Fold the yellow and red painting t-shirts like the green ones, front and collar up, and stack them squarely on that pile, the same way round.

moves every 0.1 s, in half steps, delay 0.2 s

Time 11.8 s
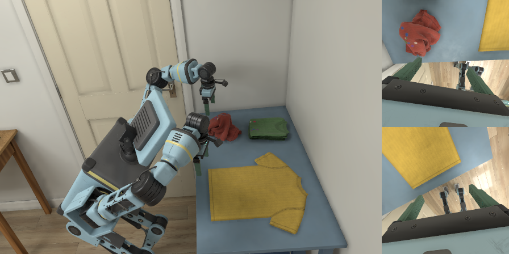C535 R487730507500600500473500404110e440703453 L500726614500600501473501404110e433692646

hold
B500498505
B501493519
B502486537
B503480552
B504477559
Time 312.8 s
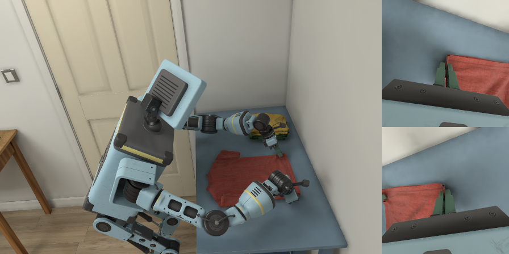C535 R587786505544582535516531406002e495756452 L587785577544588482491484402008e497758621

L499504514518492502500
L497502526510496501500
L498502536506498501500
L498500536504498500500
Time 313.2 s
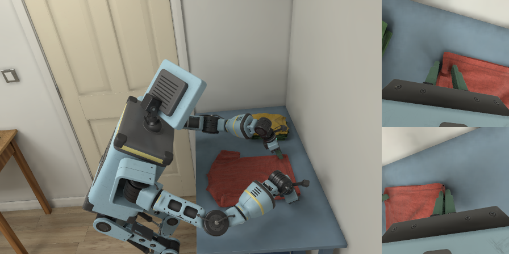C535 R587786505544582535516532406002e495756452 L587786578544590502500502400030e499755617

L498500534
L499500532
L496498520
L495496508498502502500
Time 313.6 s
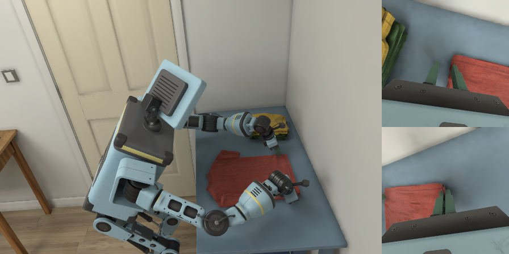C535 R587785505544582535516532407002e495756452 L587786586543590505502505400030e498756621

L492490501498502504500
L490482501497500506500
L488476499495500506500e503484508
L486470497496502504500
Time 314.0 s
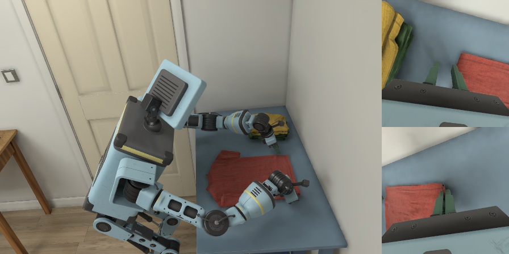C535 R587786505544582535516532406002e495756452 L585785589542591504501504400030e498756624

L484466496498502504500
L482468496497502506500
L486472497
L490480497500500502500
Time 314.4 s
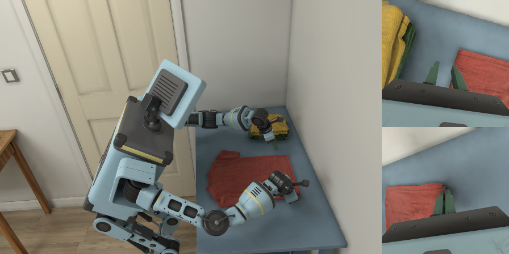C535 R587785505544582535516532406002e495756452 L582778588539592501500501400030e498753625

L494490497
hold
hold
L489498491500500502500
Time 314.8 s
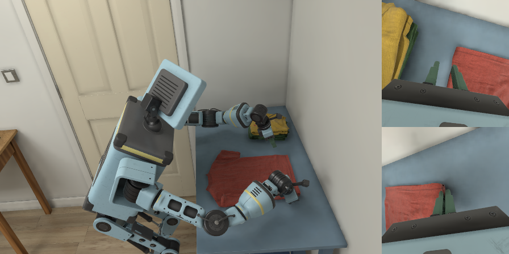C535 R587786505544582535516532406002e495756452 L580774588537593500500500400030e499751626

L474496481500500504503
L457496469499500506500
L446496460499500508500
L441494453499500508500
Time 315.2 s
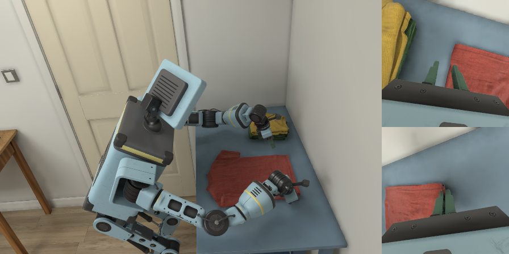C535 R587786505544582535516532406002e495756452 L577773586536593500500500400033e498752626

L439494453501500508500e500502496
L437494451501500510500e506486503
L437494451499500510500e508478505
L437496449499500510500e508476501
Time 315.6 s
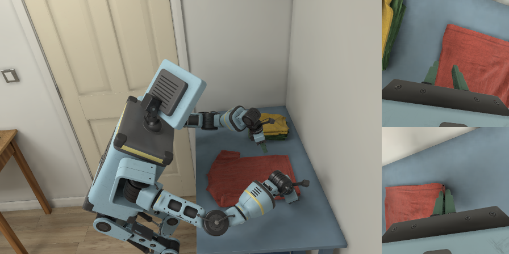C535 R587786505544582535516532407002e495756452 L564772576531595500500500400033e498754624

L437496449499502510500e508472497
L437498447499502510500e511470493
L439498447499500510500e511468487
L440500445499500510500e512468483
